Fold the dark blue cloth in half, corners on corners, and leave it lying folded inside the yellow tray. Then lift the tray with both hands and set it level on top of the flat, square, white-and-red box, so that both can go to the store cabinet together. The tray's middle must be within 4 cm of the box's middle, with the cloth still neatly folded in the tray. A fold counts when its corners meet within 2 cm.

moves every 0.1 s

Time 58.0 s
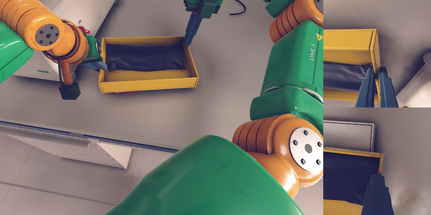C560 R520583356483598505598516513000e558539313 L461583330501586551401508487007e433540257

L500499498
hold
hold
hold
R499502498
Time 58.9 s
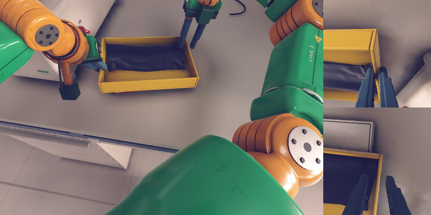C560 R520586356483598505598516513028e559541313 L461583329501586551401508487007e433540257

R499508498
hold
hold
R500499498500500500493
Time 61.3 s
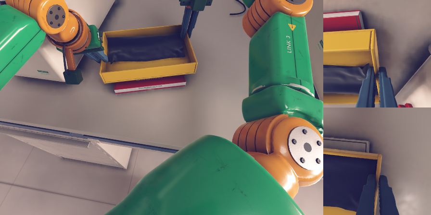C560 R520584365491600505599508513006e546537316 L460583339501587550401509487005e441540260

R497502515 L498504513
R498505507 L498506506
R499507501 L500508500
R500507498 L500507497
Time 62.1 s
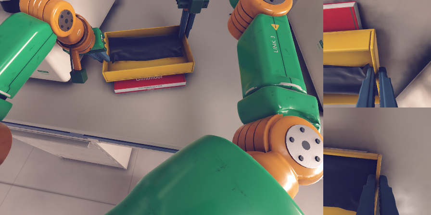C560 R519588369491599507599508514006e540539318 L460587343501586551401509487005e445543263

R500499497
hold
hold
L500499498500500499500
hold
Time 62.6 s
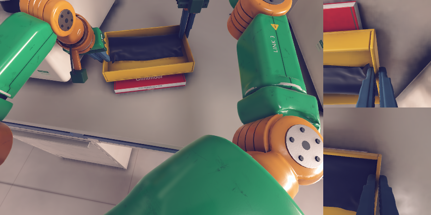C560 R519587370492599507599507514006e540538318 L460587343501586551401509487005e445543263

hold
hold
L500499497
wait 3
R500499496500500502516 L500499497501500499516
R500500496500500501500 L500500498500500500500
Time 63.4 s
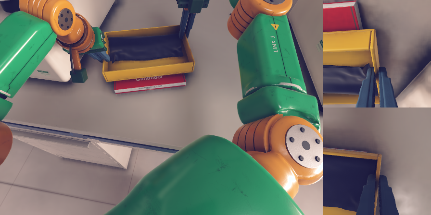C560 R519587369491599506599508514006e541538317 L460587342501586551401509486007e445543262

hold
hold
hold
R499495498 L499496497
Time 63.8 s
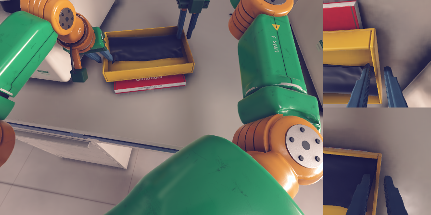C560 R519588369491599506599508514022e541539318 L460587343500586551401509486021e446543263

R500489498 L499490496
R500479496 L499481495
R499470494501500500512 L499471493500500500507
R496473490503501500500 L497472489
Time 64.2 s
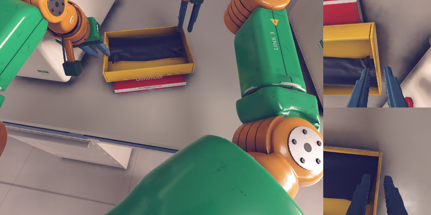C560 R519580369490599506599509514028e537534317 L459580342501586551401508487028e446539262

R494485484504501500500 L495481484500500501500
R493495480505500500500 L494490482
R492498479505500500500 L493492481499501501500
R492497479505500500513 L492492480499501501506
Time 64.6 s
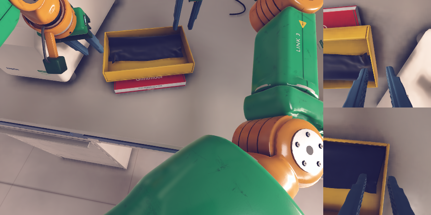C560 R516575363491599514599507513034e549535315 L457573336500586550401507487028e439536259

R488497471506500500500 L489491471499501501500
R483499460510500500512 L485489460499501502507
R480499452512500500500 L482488451498501502500e466493472
R479498448513500500513 L481487447497500502506
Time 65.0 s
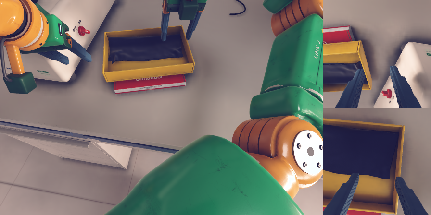C560 R510574349492595529599504514059e558536312 L451569321498587550401505489041e426534250

R479499448512500500500 L481487447497501502500
R479500449512500500508 L481487449497501503500
R482506455511500500500 L484490457
R485514462509500500500 L488493468497500501500
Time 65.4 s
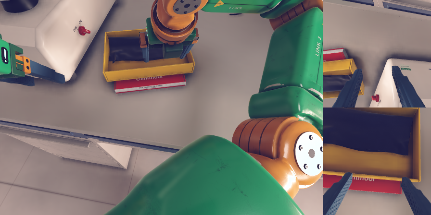C559 R503574332493588546599500514080e554533314 L445564303496587549401501489047e416532237

R491522475505500500500e480496505 L493497481
R496527489e491503504 L498499492498500501503
R500522497e499507503
R501511499
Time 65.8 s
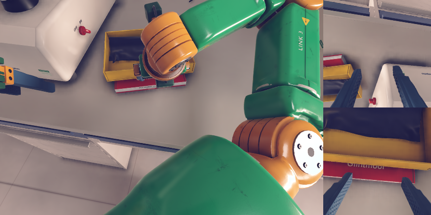C559 R499583324494584554599499513080e548533316 L443562297495588547401500490050e415532234

hold
hold
hold
hold
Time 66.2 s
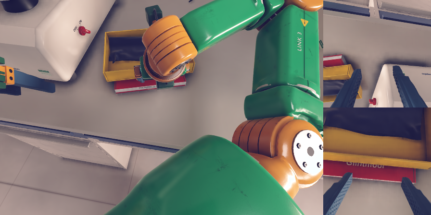C559 R499584324493585553599499513080e548534316 L442562297495588546401500489050e415532234

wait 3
R500500499
hold
hold
R501501499
R501503501
R500506504
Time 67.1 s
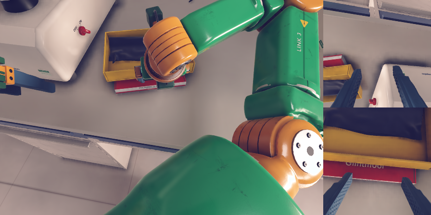C559 R499585325493585553599499513080e549534316 L443562297495588546401500489050e415532234

R499510507
R499512509
R499511509
R500510508
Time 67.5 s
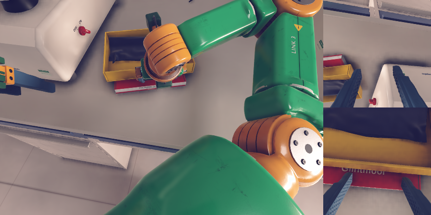C560 R499590329494585553599499513080e549537316 L443562297495588546401500489050e415532234

R500507505
R499504503
hold
hold
hold
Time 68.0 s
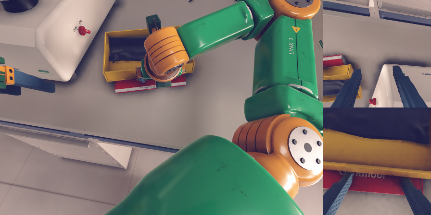C560 R499592331494585553599499513080e550539316 L443562297495588546401500489050e415532234

R500502499
R500504499
R501506499
R501508499499499500500
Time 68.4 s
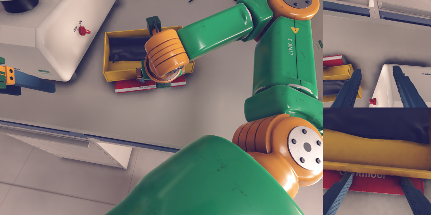C559 R498592331493584554599500513080e550539317 L442562297495588546401500489050e415532235

R501509499
hold
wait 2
R502509499498500499500
R510509502498501499500
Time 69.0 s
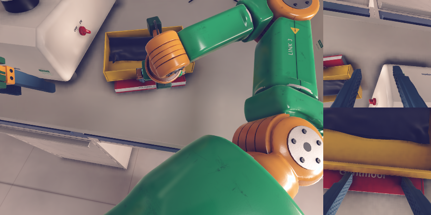C559 R499592332493584554599500513080e550539317 L442563297495588547401500489050e415532235

R520509506
R532509512498503498500
R541509516498505498500
R546509518498506498500
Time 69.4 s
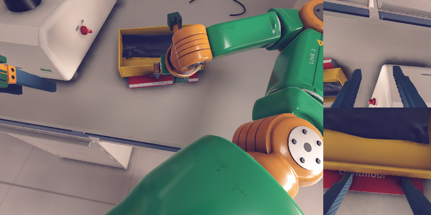C559 R511592336494584554599500511080e563543313 L443563297495588547401500490050e416532236

R545509517498506498500
R543509517499506498500 L501500501
R542509518499506498500
R543509518499507498500
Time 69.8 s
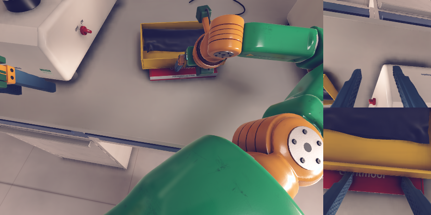C559 R527592343497584554600500506080e577548302 L443562297495588547401500490050e416532236

R544509517499507498500
R545510518499507498500
R545510518499506498500
R544510518498506498500
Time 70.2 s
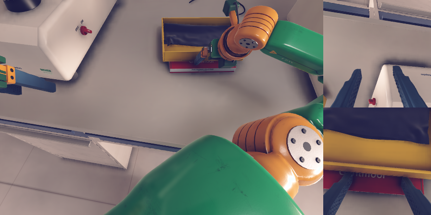C559 R543593349500584554600500500080e585552291 L443562297495588547401500490050e416532236

R544510518498507498500
R544510518499507498500
R543510517499507498500
R536511514499506498500
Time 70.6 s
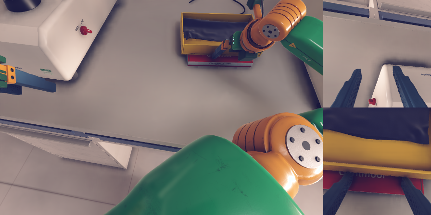C559 R558593355503584554600500495080e588553285 L443562297495588547401500489050e416532237

R526511510
R516511506 L502501503
R510511504498503498500
hold
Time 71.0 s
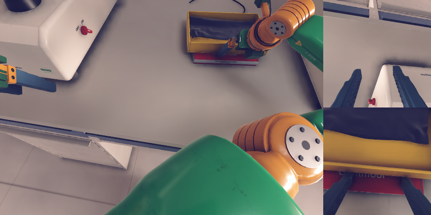C559 R562593356504584554600500493080e588553284 L443563297495588547401500489050e416532237

L503500503
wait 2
R507500499
R506488494498502498488
R497470490496502498500
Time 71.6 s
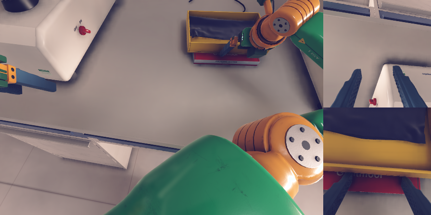C560 R562591354505585553600499492072e587553281 L443562297495589546401500490050e415532235

R487455485493502499476
R481451485490501500500
R479456487488500500500
R486473492491500500500 L501500500
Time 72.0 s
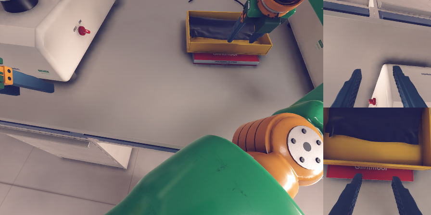C559 R556572348505591541600498491048e581548295 L442562297495588546401500489050e415532234

hold
R499499498 L501500499
Re500498499
Re500497499
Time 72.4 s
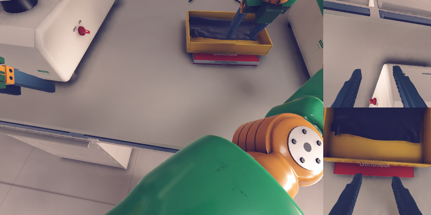C560 R554570347505592538600498491048e579546297 L442562297495588546401500489050e415532234

Re500498499
Re503492494 Le501500501
Re503490492
R500500498500500500500e503487491 L500500498
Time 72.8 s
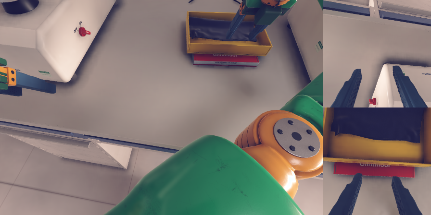C560 R554571347505592538600498491048e580545295 L442563297495589546401500489050e415532234

Re503488492
Re503486491
R500500499e503481488
Re502477486
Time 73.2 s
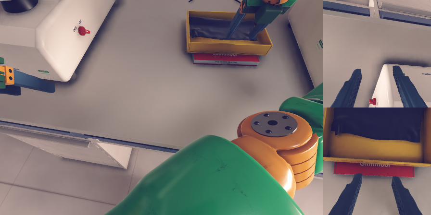C560 R554570348505592538600498491048e582537291 L442562297495589546401500489050e415532234

R500500498e499474486
R498497497498500501492e496474489
R495490496497500501500e492478497
R494487496496500501500
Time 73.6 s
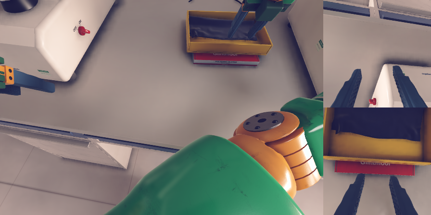C559 R553568347505593536600498491040e580527287 L442562297495588546401500489050e415532234

R496492497
hold
hold
hold
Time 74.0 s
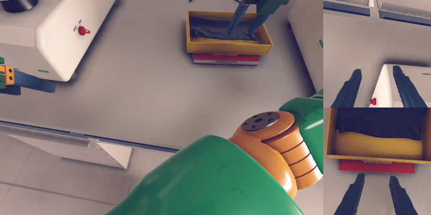C560 R552566347504594534600499491040e579526288 L442562297495588546401500489050e415532234

hold
hold
hold
hold
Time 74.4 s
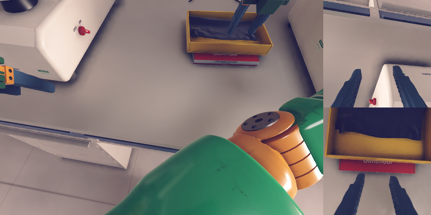C559 R552566347504594534600499491040e579526288 L442562297495588546401500489050e415532234

hold
hold
hold
hold
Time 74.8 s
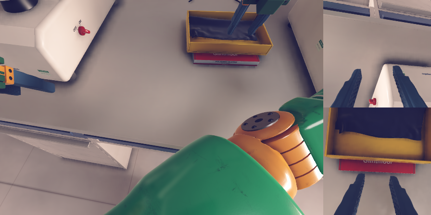C559 R552566347504594534600499491040e579526288 L442562297495588546401500489050e415532234

done
